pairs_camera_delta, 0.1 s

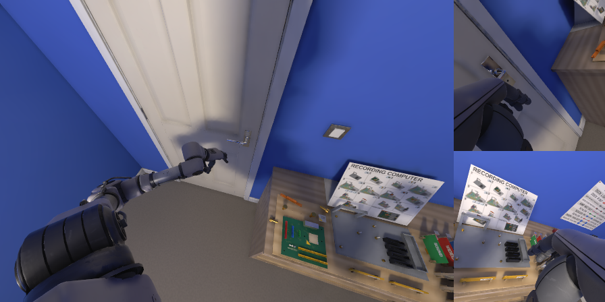R 603 450 363, 0 61 79, 78 -49 38, 96, tips 15 -12 123, 26 105 124, 5 106 125, -16 106 122, -40 102 103. L -52 80 811, 0 61 80, -78 50 -37, 96, tips 15 12 123, 26 -105 124, 5 -106 125, -16 -106 122, -40 -102 103. Base. Head 52 53. Camera 942, 0 -60 -80

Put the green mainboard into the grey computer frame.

R: position x=+0 y=+0 z=+0 rotation rx=+0.2 ry=+0.1 rz=-0.1 | L: position x=+0 y=+0 z=+0 rotation rx=+0.1 ry=-0.2 rz=+0.1 | base forward=+8 left=-20 turn_left=+6.2
